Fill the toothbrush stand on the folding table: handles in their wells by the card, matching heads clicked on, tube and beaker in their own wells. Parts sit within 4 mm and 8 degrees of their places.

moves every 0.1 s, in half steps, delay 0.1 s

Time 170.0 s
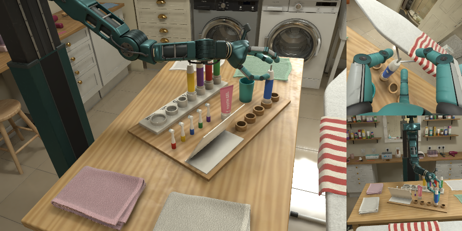C536 R572613471591538483482500402055t500464653i531518653m469518652e456592489

R500516498
R500542500
R500558500
R500560500
R500544500
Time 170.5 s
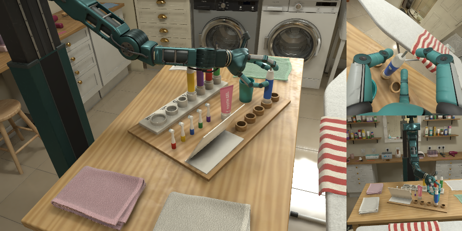C536 R572623471591538483482500402055t500464653i531518653m469518652e457591489

R500522500
hold
hold
hold
Rt500506500i495497500m504498500
hold
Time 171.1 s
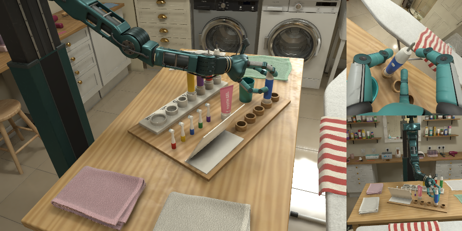C536 R572626471591538483482500402053t500466653i531518653m469518652e457590489

Rt500506499i495497499m504498500
Rt500506499i495497499m504498500
Rt500505500i495497500m504498500
Rt500504500m504498500
Rt500504500i496498500m504498500
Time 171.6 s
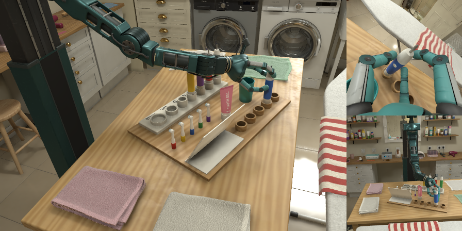C536 R572626471591538483482500402037t500475652i523513653m476514652e457590489

Rt500499500i495497500m504498500
Rt500501500i498499500m501499500
Rt500506498i494496497m506497497
Rt500511496i490494495m510494496
Rt500513495i488493494m512493495
R502490500499500504500m511493495
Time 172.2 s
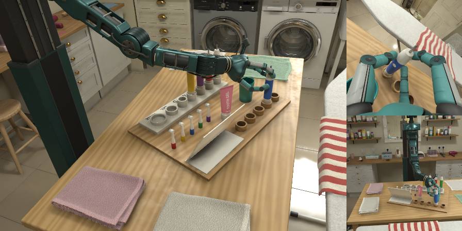C536 R572626471591538483482500402031t500475653i519511652m478512652e457590489

R503474503495500511500i490494495m511493495
R505462505493502513500t500512495i491494495m510493495
R503462505493502513500i492494496m509493496
R489472503496502509500i493494496m508494496
R467480500i493494497m507494497
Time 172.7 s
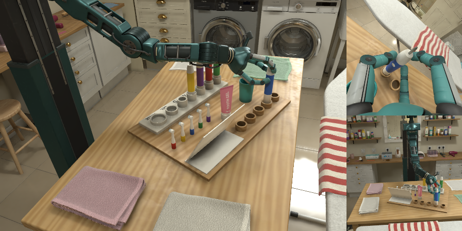C536 R573619472587545480481493402029t500474653i518510651m481511651e457590490

R438490499i494494497m506494497
R412488497i494494497m506494497
R396484497i494493497m505493497
R390482495i494493497m505493497
R389478497i494493497m505493497
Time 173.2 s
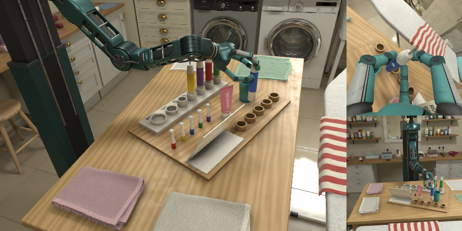C536 R553616471586546480481493402029t500474653i518510651m481511651e440608493

R391476498500498500500i495492497m505492497
R393474500i495492497m505492497
R394470504i495492497m504492497
R392472510i495492497m504492497
R393474517500498500500i496492497m504492497
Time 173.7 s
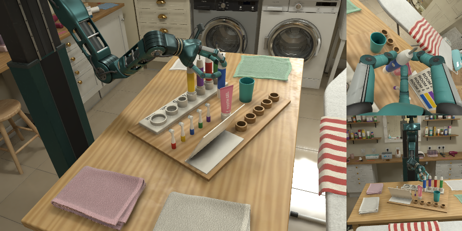C536 R524609471586546480481493402029t500474653i518510651m481511651e423618496

R394482521t500513495i496492497m504492497
R395490525i496492497m504491497
R405500526i496491497m503491497
R427508521i497491497m503491497
R455516514i497491497m503491497
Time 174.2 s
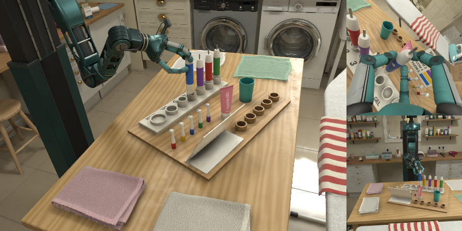C536 R496607477586546481482493402029t500474653i518510651m481511651e407624503

R480526505t500514494i497491497m503491497
R495524503i497491497m502491497
Ri497491497m502491497
Ri497491497m502491497
Ri497491497m503491497
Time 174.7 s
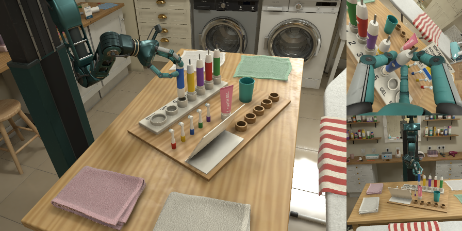C536 R494611478587546481482493402029t500474652i518510651m481511651e403625507

Ri497491497m503491497
R500506498500498498500i497491497m503491497
R502516499499496498500i497491497m502491497
R500526498499496498500i497491497m502491497
R500530500i497491497m502491497
R500534500i497491497m503491498
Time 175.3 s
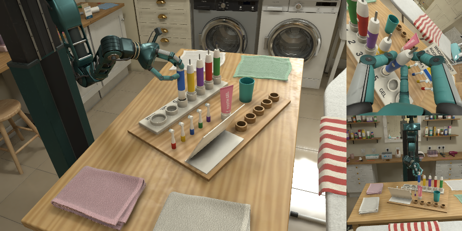C536 R494615478588545483484493401029t500474652i518510651m481511651e401625508

R500536500i497491497m503491498
R500530500i497491497m502491498
Ri497491497m502491497
R500504500i497491497m502491497
Ri497491498m502491498
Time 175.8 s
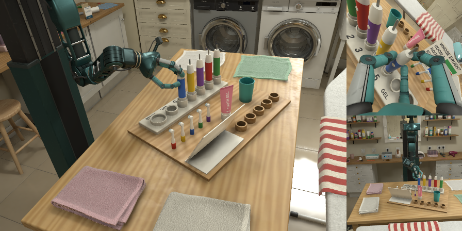C536 R494621478588545483484493401029t500474652i518510651m481511651e399626510

Ri497491498m502491498
Rt500507497i499495499m501496499
Rt500499500i500500499m500500499
Ri501500500m499501500
Rt500499500i501501500m498501500
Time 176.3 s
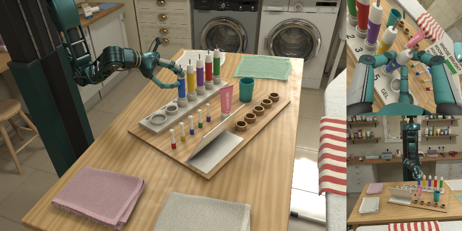C536 R494621478588545483484493401031t500472653i519511651m481511650e399626510

Rt500499500i502501500m497502501
R500500500t500498500i502501500
Rt500494500i508504500m494503501
Rt500495500i507504501m494503501
Rt500497500m495503501
Ri503502501m497502501
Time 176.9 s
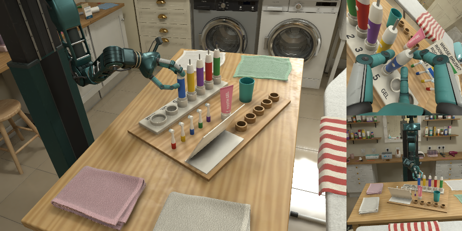C536 R494622478588545483484493401046t500467653i526515652m474515652e399626511

R500488500
R500468500
R500446500
R500432500
R500430500
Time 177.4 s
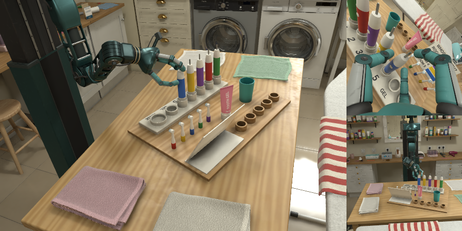C536 R494614478588545483484493402049t500467653i528516653m472516652e403625507

R500436500
R500454500
R500478500
hold
hold
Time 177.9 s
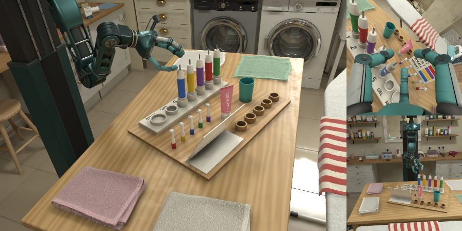C536 R494602478588545483484493401049t500467653i528516653m472516652e408623501

R500498500
R500490500e500490500
R500474498e500474500
R500462500e500460502
R500460500e498458501
R500470502e498470501
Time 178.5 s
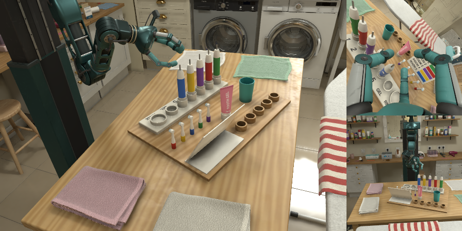C536 R494595478588545483484493401049t500467653i528516653m472516652e408616501

Re500486502
hold
hold
hold
hold
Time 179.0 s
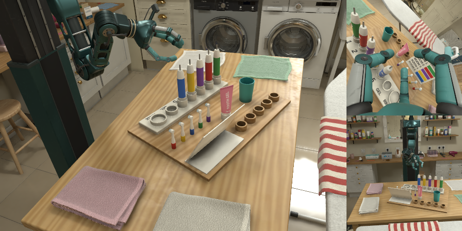C536 R494594478588545483484493401049t500467653i528516653m472516652e408615501

R503510488507502504500t500504500i497498500m503498500
R506522477515506508500t500506500i495497500m504497500
R509532465524510510500t500506500
R508536461530514514500t500505500i496497500m504498500
R508538459533514516500t500509497i490494496m510494496
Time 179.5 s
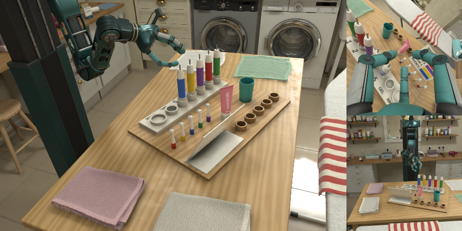C536 R495600472583554485478507403037t500473653i523513653m476514652e409614499

R508536461533514516500t500502500i498499500m502499500
R507534463533514516500
R507532465533514516500
R507532465533514516500
R507532465533516516500
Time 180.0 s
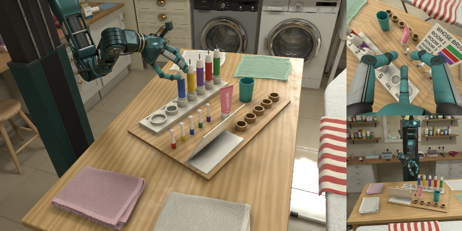C536 R497609462572569494464531412032t500476653i521512652m479512652e413611492

R509532465533516516500
R506532467533514515500
R506532467533514515500
R507530465533514516500
R507532465533514516500
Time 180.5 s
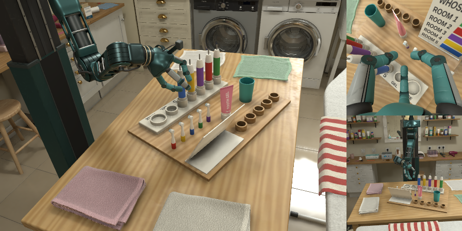C536 R499618454562578508448549430032t500475653i521512652m479512652e417608485

R507534463533514516500
R509534463531514516500
R507534463531514516500
R508538461533514516500
R508540459532514514500
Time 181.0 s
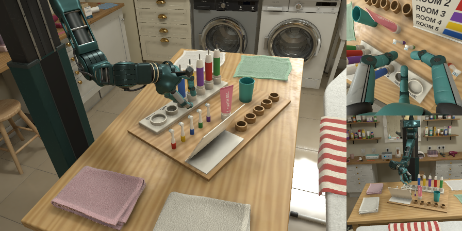C536 R500627444552582526432557454032t500475653i521512652m479512652e421601475

R507536463526512513500
R505528470518510511500
R504514484
R501504496502502500500
R500500502500500500500
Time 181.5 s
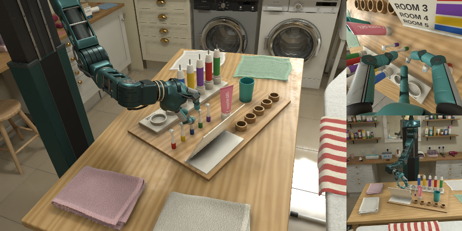C536 R502633438548581534426558467032t500475653i521512652m479512652e425595468

hold
R500504500
R500530500
R500554500500502500500
R500562502
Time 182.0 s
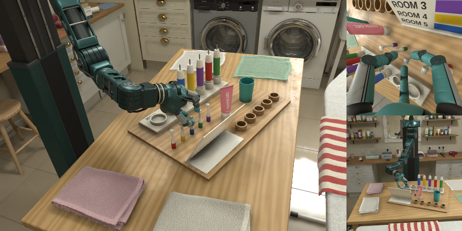C536 R501639439548581534425558467032t500475653i521512652m479512652e425595468

R500554500
R500532500
R500512500
hold
hold
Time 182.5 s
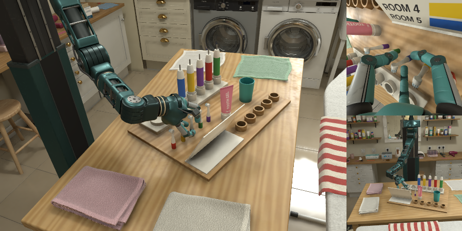C536 R501646439548581534425558468032t500475653i521512653m479512652e425594467

Rt500503500i498499500m502499500
Rt500506500i496497500m504498500
hold
Rt500506500i495497500m504498500
Rt500505500i495497500m504498500
Rt500506500i495497500m504498500
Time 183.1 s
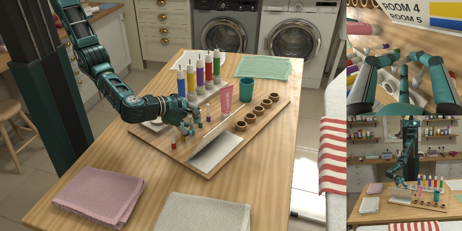C536 R501646439548581534425558468021t500483653i516509653m483510652e425594467

Rt500506500i495497500m504497500
Rt500506500i495497500m504497500
Rt500501500i499500500m504497500
Rt500504498i494497497m505497498
Rt500512493i484491490m515491491
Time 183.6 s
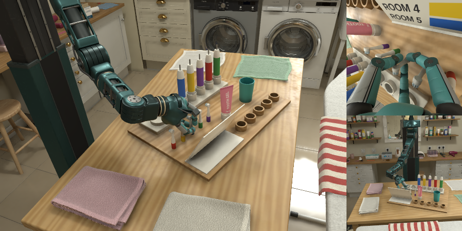C536 R501646439548581534425558468011t500488653i512507654m487508653e425594467

Rt500516491i479488486m519489487
R500498500500500502500
R500492500494498507500t500512493
R500482500490496514500t500513493i479488486m520489487
R501472502485494519500t500514492i477487484m522488485
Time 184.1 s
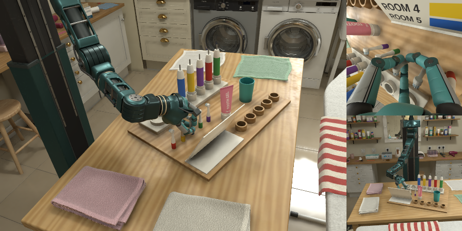C536 R502646439544584532423554465007t500492651i511506652m488507652e426594468

R503466505482494522500t500512493i478488485m521489486
R502462509485496519500t500510495i480489487m519490488
R499452514491498512500i480489487m519490488
R492434531i480490487m519490488
R489416545500502502500i480490487m520490488
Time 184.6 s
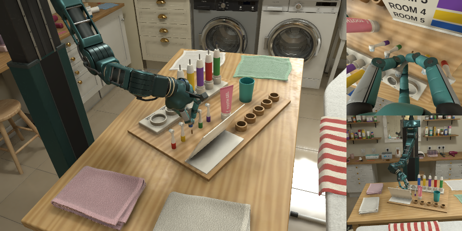C536 R501636441530593523418537457006t500493651i511506652m488507652e428596472

R490406557t500511494i479489486m521489487
R495402563502502500500t500513492i476488483m523488484
R498406567t500515491i474487481m526487482
R497414571502502500500i473486480m527486481
R492424581i473486480m527487481
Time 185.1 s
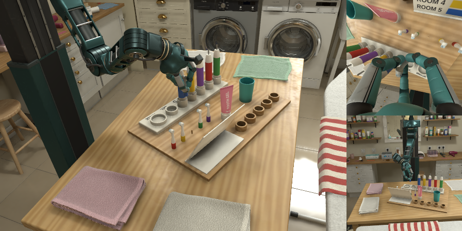C536 R499612456530593523417537459005t500493651i511506652m488507652e429599478

R489432586500502500500i473486479m527487480
R485444585i473486479m527487480
R486458575i472487479m527487480
R489480551i472487479m526487481
R494498525t500512493i475488482m524489484
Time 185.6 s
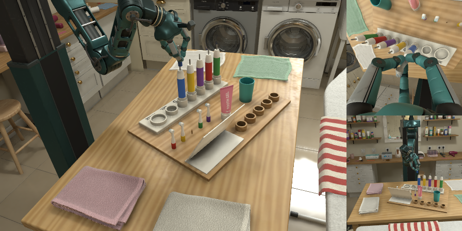C536 R496597477531593521416537460005t500493651i510506652m488507652e431601484

R498504508t500508496i479491487m520492488
R500502502i479491486m521492487
Ri479491486m521492487
Rt500509495i479491486m521492487
R500502500i479492486m521492487
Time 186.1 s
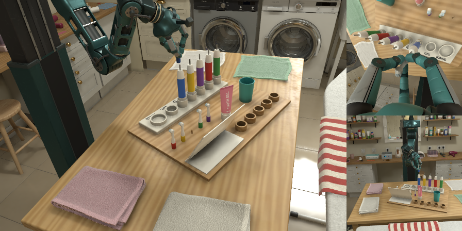C536 R495597479530593522416537460006t500493651i511506652m488507652e431602485

R504508501502502499500i478492486m521492487
R506516501503504497500i478492486m521492487
R504522501i478492486m521492487
R502526500i478492486m522492487
R500530500i478492486m522492487
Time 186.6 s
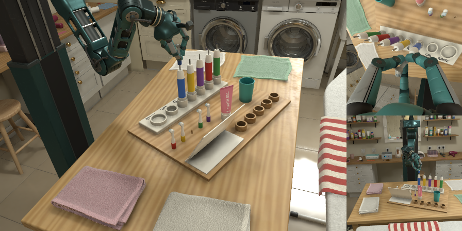C536 R496601479532592523416539462006t500493651i510506652m488507652e428604487

R500534500i478492486m522492487
R500542500t500511494i476491484m524491485
R500540500t500512493i474490482m526490483
R500538500t500517489i475485482m525486483
R502530500
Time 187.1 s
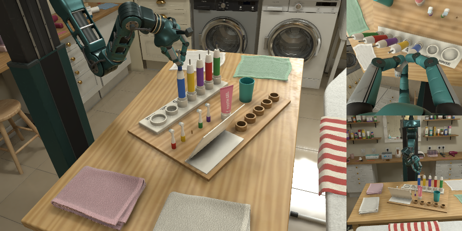C536 R496606479534591522417540462006t500493651i510506651m488507651e426606489

hold
hold
R502510500503498505500
R502496500503496505500
R504492499
hold
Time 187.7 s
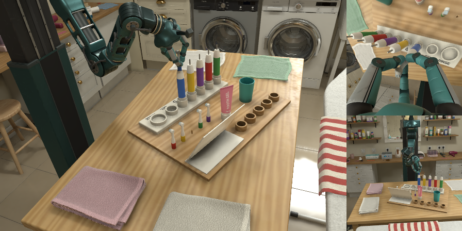C536 R496605479532592523417539461005t500493650i511506652m488507651e427605488

Rt500511493i481489487m519489489
Rt500511494i481489488m518490490
hold
hold
hold
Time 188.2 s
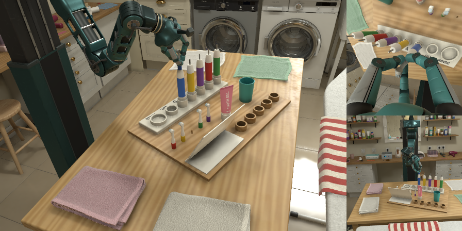C536 R496605479532592524417539461006t500493651i510506652m487507652e427605488

R500504500500502500500
R498506501
hold
R500502500
hold
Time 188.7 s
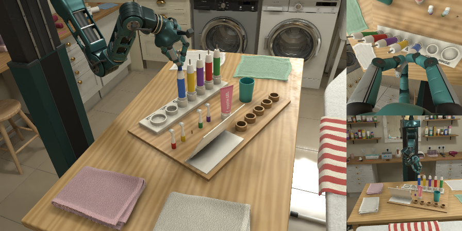C536 R496605479532592523416539461006t500493651i510506652m487507652e427606489

hold
Rt500508495i486492491m514492492
Rt500503499i495497498m505497498
Rt500499500i501500500m499500500
Rt500499500i501501500
Rt500498500i502501500m499501500
Ri502501500m498501500
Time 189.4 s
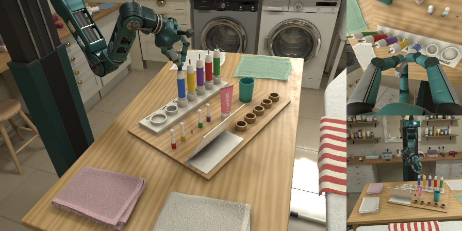C536 R496605479532592523416539461010t500490652i512507652m486508652e427605488

Rt500496500i504502500m496502500
hold
Ri502501500
Rt500496500m500500501
Rt500496500m502499500
Rt500496501
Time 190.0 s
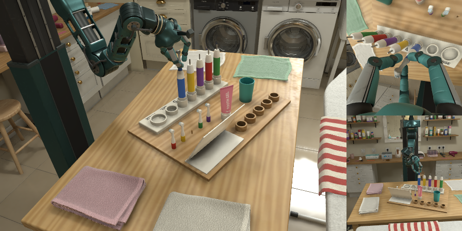C536 R496606479532592523416539461019t500485651i515509652m482510652e426606489

Rm502499500
hold
hold
R500480500t500497500i503502500m498501500
R500460500t500493500i506504500m494503500
R500454500
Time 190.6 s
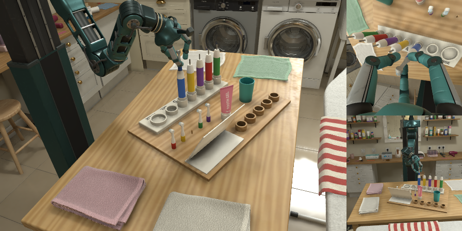C536 R496602479532592523416539461024t500479652i518510652m483510652e428604487

R497462497
R484476482
R471490460
R465508436
R463524419
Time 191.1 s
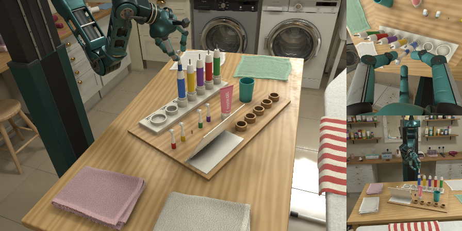C536 R491597472532592523416539461033t500475652i521512652m479512653e428601481

R477542412498500501500
R493554412
R509560414
R517562416
R521564417498498501500
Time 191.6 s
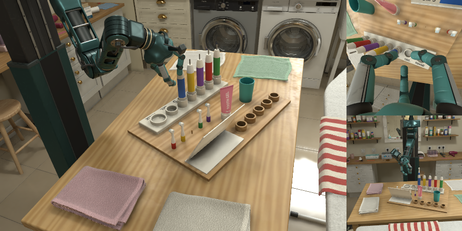C536 R490610449531592523416538461033t500475652i522512652m479512653e424599473

R518566418
R514570425
R512574437
R506568458
R503554480
